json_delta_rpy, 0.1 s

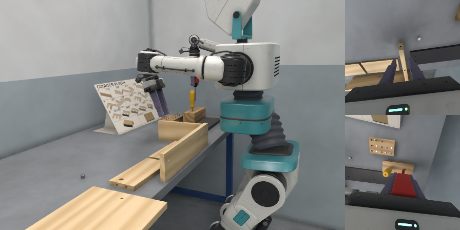R 459 -460 232, 0 0 -100, -2 -100 0, 42. L 440 -4 138, -33 1 -94, -1 -100 -1, 44. Base. Camera -191 1170 420, 43 -87 -21, -90 -44 -3

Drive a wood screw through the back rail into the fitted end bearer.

{"right": {"position": {"x": 5.1, "y": 11.4, "z": 21.0}, "grip": 0.25}}
